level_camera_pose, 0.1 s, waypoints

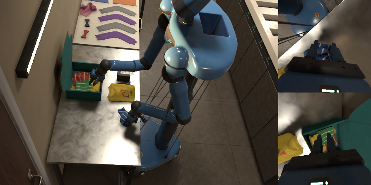R -147 1451 1174, -41 91 0, -91 -41 0, 19. L 167 1617 966, 0 100 0, -74 0 -68, 43. Base. Camera 1653, 10 79 61, 99 -13 0
R463863544459591500409459500019 L542904491500600500426500432043 B500500500

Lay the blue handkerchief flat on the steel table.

R463863543 L541908492500600500427500432043
